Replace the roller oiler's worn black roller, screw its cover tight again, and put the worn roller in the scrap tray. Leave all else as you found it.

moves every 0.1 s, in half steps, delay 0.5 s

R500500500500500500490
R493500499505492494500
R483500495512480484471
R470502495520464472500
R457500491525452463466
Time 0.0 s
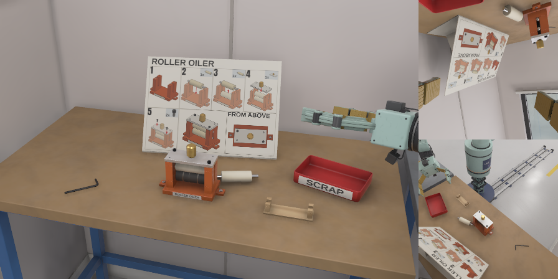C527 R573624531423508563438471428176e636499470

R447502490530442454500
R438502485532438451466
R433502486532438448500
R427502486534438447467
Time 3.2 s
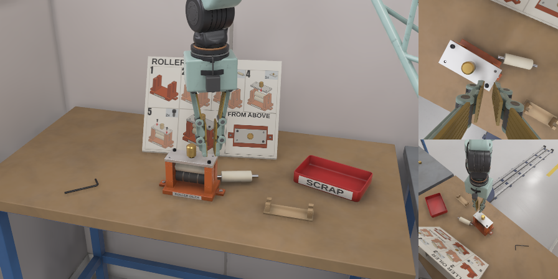C527 R502644518501600500599499512019e543478443

R500502500500500500481
R500500500
hold
hold
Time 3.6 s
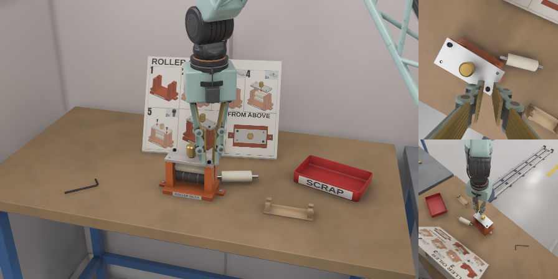C527 R502648518500600500599500512019e543480445

hold
hold
hold
hold
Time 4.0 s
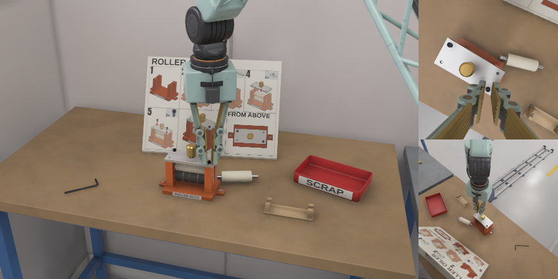C527 R502648518500600500599500512009e542480445

R500500500500466500500
R500500500500430500500
R500500500500416500500
R500500500500416500500
R500500500500416500500
R501500501500416500500
R501500501500416500500
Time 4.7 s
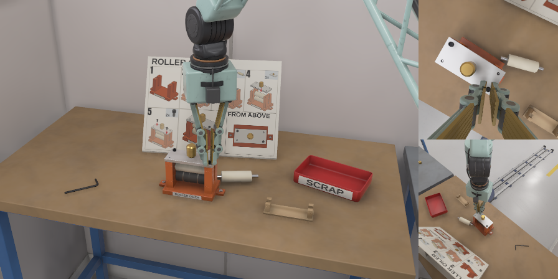C527 R502648518500600500596500529009e543480445

R501500501500416500500
R501500501500416500500
R501500501501422499510
R501500501501452499505
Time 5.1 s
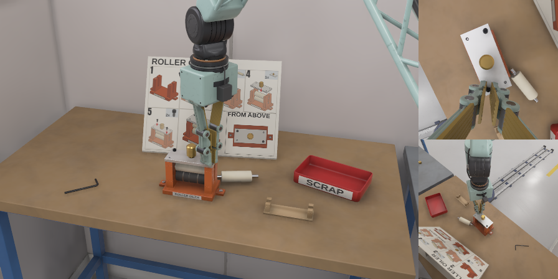C527 R502648518500600500554500584009e543480445

R501500501500482500500
R500500500500498500500
hold
hold
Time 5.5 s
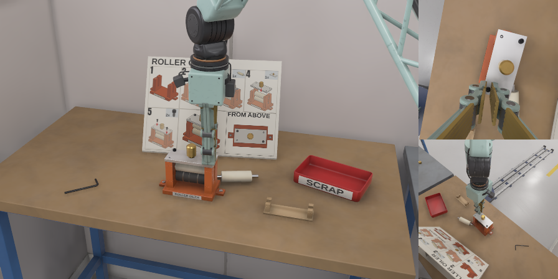C527 R502648518500600499502501600009e543480445

hold
R514500502
R526500501
R524500494
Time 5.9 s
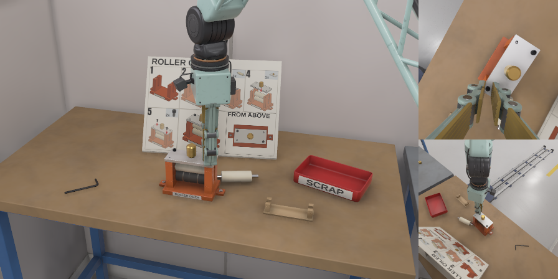C527 R502648518500600500487500599014e543480445

R508500488
R487500488
R472500489
R464502489
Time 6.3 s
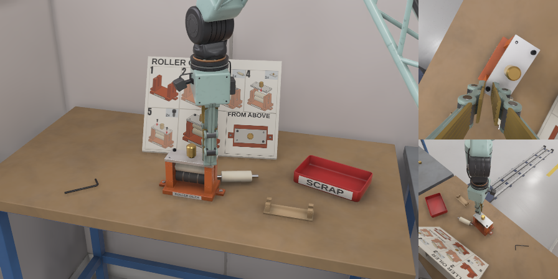C527 R505648518500600500488500599014e544479445

R464502492
R475502504
R490502518
R511502521
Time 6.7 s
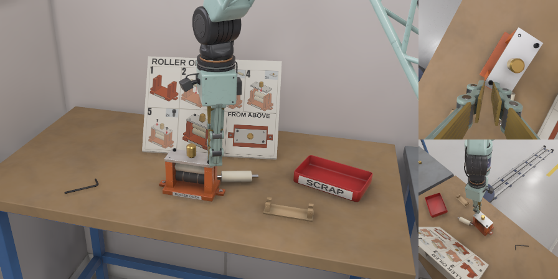C527 R504647517500600501488499599016e543479444

R528502514
R535500512
R535500509
R525502496
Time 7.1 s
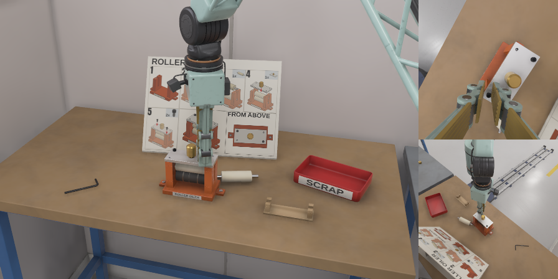C527 R498648517501600500488500599014e540481444

R512502484
R490500481
R472500486
R464500489
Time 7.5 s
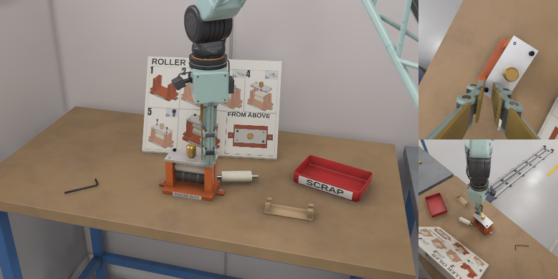C527 R504647519500600499488501599016e544480446

R464500492
R476500506
R488500519
R508500521
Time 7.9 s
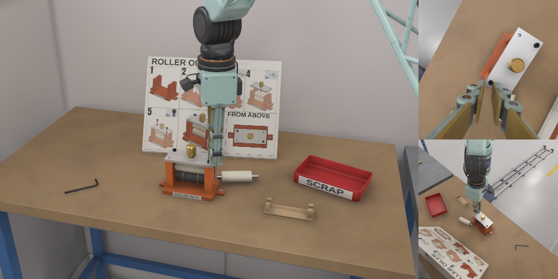C527 R504648517500600501488499599016e544479444

R526500513
R536500511
R537500509
R527500497
